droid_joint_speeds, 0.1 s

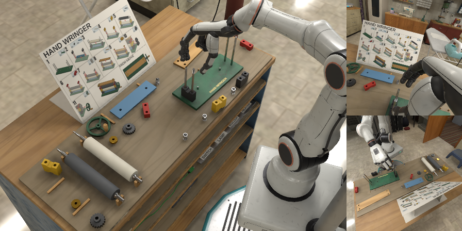R joints 49 -12 124 31 53 -54, 470 -235 202, 19 33 -93, 88 -47 1, 66, tips 21 23 177, 34 110 178, 9 110 178, -14 57 94, -31 56 85. Torso joints 410. Camera 212 754 1172, 20 -59 -78, -94 -33 1

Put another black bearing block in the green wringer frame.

[0.19, -0.20, 0.31, 0.01, -0.38, 0.57, 0.52, 0.000, 0.000, 0.000, 0.000, 0.000, 0.000, 0.000, 0.000, 0.000, 0.000, 0.000, 0.000, 0.000, 0.000, 0.000, 0.001]
